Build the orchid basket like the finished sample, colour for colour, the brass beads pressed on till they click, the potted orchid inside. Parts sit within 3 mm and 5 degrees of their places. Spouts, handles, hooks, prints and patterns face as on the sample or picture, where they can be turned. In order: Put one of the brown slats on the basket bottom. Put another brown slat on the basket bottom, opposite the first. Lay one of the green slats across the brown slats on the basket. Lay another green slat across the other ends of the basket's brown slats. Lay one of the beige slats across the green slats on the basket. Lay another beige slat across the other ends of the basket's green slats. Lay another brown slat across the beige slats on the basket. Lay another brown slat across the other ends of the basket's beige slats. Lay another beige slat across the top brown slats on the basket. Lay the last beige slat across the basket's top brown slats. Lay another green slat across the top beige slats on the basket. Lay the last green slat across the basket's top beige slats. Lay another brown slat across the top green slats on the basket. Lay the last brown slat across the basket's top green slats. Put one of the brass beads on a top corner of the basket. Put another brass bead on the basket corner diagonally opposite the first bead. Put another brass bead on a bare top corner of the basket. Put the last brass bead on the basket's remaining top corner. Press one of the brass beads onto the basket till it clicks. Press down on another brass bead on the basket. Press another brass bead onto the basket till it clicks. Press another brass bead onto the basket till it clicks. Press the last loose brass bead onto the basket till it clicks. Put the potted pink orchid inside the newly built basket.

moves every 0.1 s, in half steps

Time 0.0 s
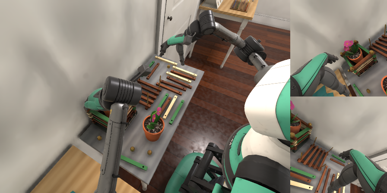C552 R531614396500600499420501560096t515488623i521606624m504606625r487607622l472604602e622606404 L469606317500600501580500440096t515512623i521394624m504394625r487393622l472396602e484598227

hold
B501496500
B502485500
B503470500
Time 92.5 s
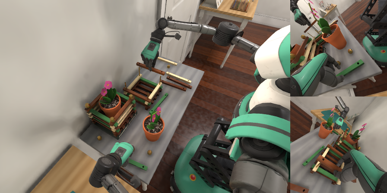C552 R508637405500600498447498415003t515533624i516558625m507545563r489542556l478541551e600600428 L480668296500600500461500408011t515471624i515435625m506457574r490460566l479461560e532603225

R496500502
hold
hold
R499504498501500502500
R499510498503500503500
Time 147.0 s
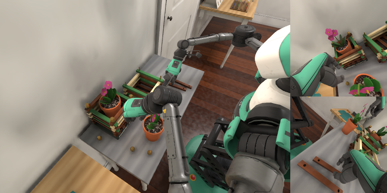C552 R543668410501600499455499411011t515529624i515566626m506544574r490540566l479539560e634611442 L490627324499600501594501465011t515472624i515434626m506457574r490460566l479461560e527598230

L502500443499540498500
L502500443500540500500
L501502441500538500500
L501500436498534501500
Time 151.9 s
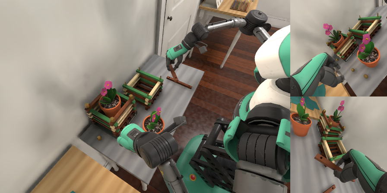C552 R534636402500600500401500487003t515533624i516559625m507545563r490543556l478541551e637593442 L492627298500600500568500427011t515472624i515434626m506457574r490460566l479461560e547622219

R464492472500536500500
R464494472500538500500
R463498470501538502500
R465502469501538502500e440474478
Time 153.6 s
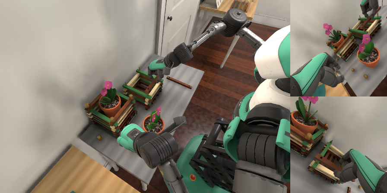C552 R512637383499600500415499553003t515533624i516559625m507545563r490543556l478541551e600584425 L492627298500600500568500427011t515472624i515434626m506457574r490460566l479461560e547622219

R500514500
R500516500
R500520500499500498500
R500522500
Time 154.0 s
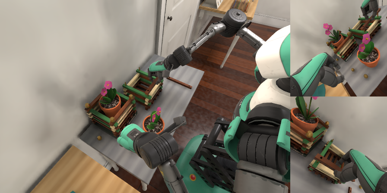C552 R512640383500600501415499553003t515533624i516559625m507545563r490543556l478541551e599585424 L492628298500600500568500427011t515472624i515434626m506457574r490460566l479461560e547622218

R500528500
R502530499
R502528499
R500518500
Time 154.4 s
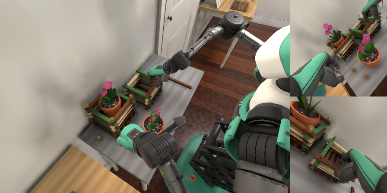C552 R512647383501600501415500553003t515533624i516559625m507545563r490543556l478541551e599588425 L492627298500600500568500427011t515472624i515434626m506457574r490460566l479461560e547622219

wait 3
Rt501509497i501492497
Rt500499500i500499500
Ri500501500
Rt500498500i500501500
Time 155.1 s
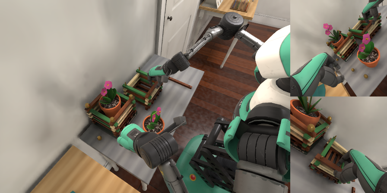C552 R512648383500600501415500553006t515531624i516561625m507545563r490543556l478541551e598588425 L492627298500600500568500427011t515472624i515434626m506457574r490460566l479461560e547622219

Rt500498500i500502500
Rt500498500i500503500
Rt500498500
Ri499502500m500498503r500500503l500499502
Ri499502500m500500504r500499504l500498505
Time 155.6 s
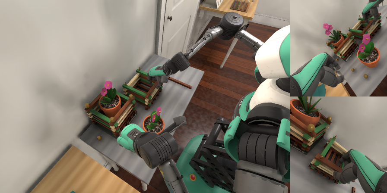C552 R512648383500600501415500553010t515529624i515563625m507545564r490543557l478541552e598588425 L492627298500600500568500427011t515472624i515434626m506457574r490460566l479461560e547622219

Rm500500505r500497505
Ri500501500m500500503r500498505
Rm500497505r500500504l500500502
R502492499m499498505r500501503
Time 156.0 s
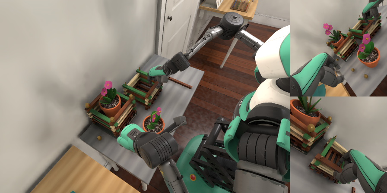C552 R511648383500600501415500553011t515529624i515565625m507544568r490540562l478539556e598588425 L492627298500600500568500427011t515472624i515434626m506457574r490460566l479461560e547622219

R503480501r500500502l501500502
R509468507500496500500r500500502
R525462518500490500500m500501502l500500502e535482522
R540464528500480500500r500500501l500500502e553482532
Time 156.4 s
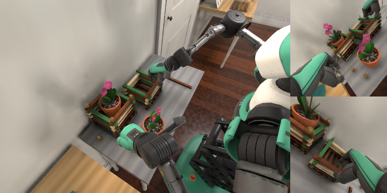C552 R514642385500600501413500550010t515529624i515566625m506542573r490541565l479539558e602586427 L491628298500600500568500427011t515472624i515434626m506457574r490460566l479461560e547622219

R547472534500470500500l500500501
R549480538500464500500
R549484538500462500500
R548490536499462498500
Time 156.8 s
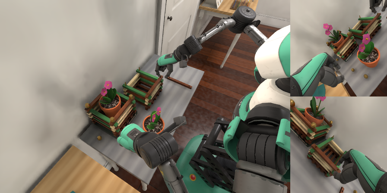C552 R522638391500600501405499531010t515529624i515565625m506543574r490541566l479539560e617586436 L492627298500600500568500427011t515472624i515434626m506457574r490460566l479461560e547622219

R547492534499462498500
R547494534499462498500
R547494534500462500500e571516518
R548494536500462500500e571514513
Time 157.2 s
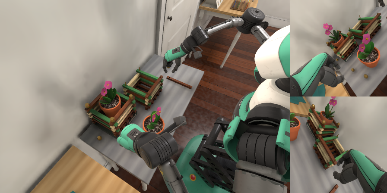C552 R533636400500600501400500500010t515529624i515565625m506543574r490541566l479539560e633590441 L492628298500600500568500427011t515472624i515434626m506457574r490460566l479461560e547622219

R548496536499460498500e565516509
R546498537499460498500
R545506535499462498500
R545512535500462500500
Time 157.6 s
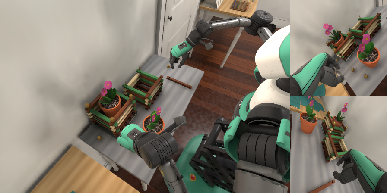C552 R543636407500600500404500472010t515529624i515565625m506543574r490541566l479539560e645594443 L492627298500600500568500427011t515472624i515434626m506457574r490460566l479461560e547622219

R545520533500460500500
R539530529499460498500
R533540525499462498500
R526548519500462500500
